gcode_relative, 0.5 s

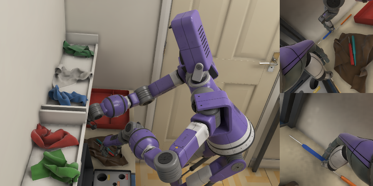R 711 -5 38, 17 2 -99, 98 10 17, 7, tips 15 36 124, 21 58 125, 4 57 125, -13 54 121. L 481 141 102, 0 0 -100, -97 25 0, 27, tips 15 -26 125, 21 -68 126, 4 -68 126, -12 -68 122. Base. Camera 472 1266 1305, -7 -80 -59, -100 1 9

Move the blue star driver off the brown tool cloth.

T1 G91 G1 X2.3 Y1.9 Z-14.6 A0.0 B0.3 C-0.6 S0.0
T1 M100 (thumb) -1.5 -1.0 0.0
T2 G91 G1 X0.0 Y0.0 Z0.0 A0.0 B0.0 C0.0 S27.5
